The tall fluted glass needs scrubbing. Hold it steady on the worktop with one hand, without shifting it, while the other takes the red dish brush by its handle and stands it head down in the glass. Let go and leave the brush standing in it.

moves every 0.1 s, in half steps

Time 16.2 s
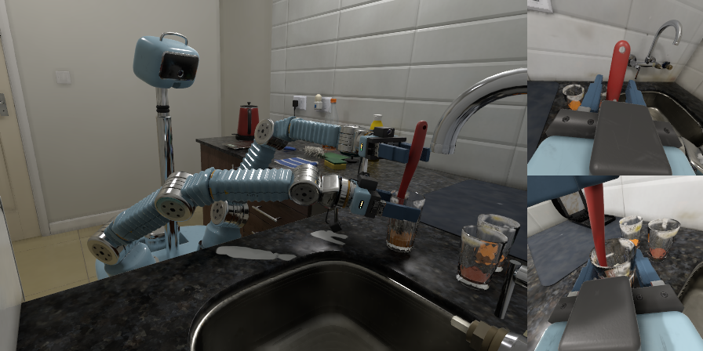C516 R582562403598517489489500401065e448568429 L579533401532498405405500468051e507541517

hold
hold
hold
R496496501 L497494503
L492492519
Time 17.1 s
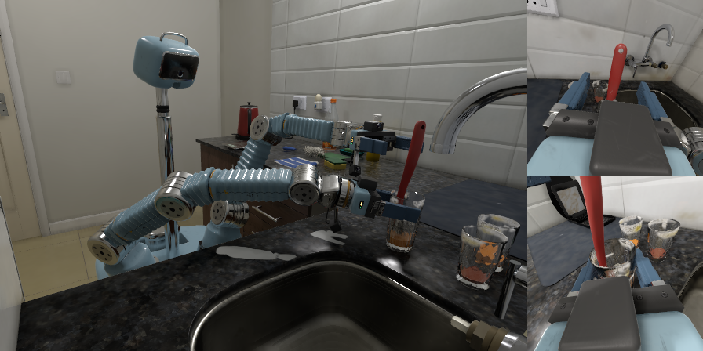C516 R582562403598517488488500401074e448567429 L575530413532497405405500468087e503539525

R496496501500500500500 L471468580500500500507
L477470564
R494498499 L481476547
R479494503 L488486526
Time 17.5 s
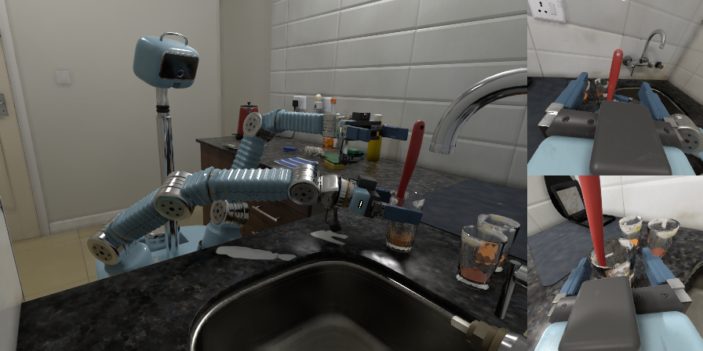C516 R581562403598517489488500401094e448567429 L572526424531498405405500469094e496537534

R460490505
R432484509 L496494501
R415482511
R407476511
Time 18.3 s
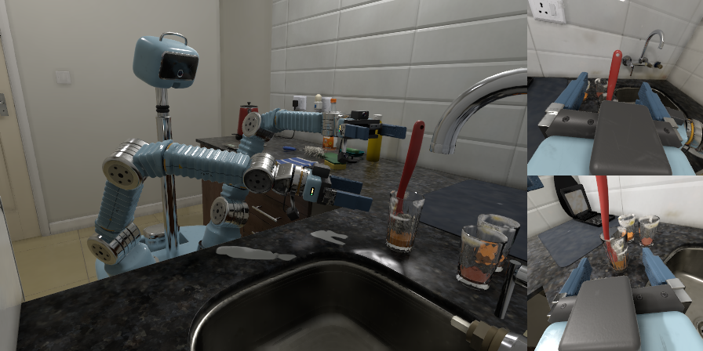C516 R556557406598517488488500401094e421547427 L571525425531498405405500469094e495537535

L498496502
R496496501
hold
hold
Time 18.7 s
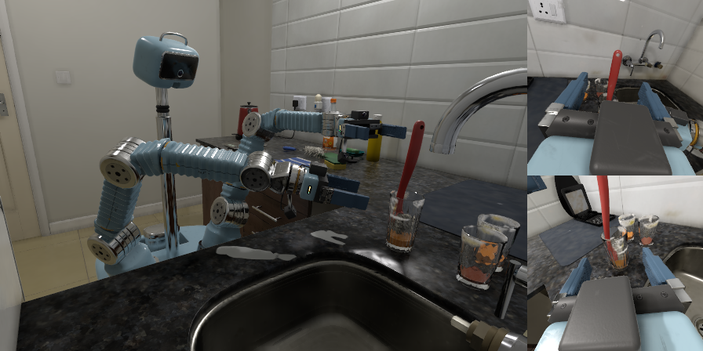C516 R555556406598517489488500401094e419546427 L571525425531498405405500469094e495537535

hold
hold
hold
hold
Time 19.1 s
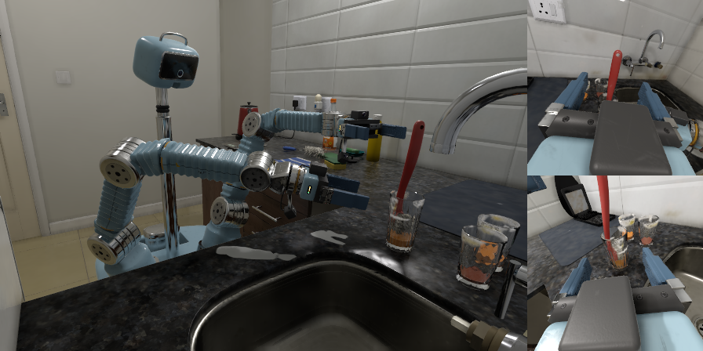C516 R555556406598517489488500401094e419546427 L571525425531498405405500469094e495537535

done
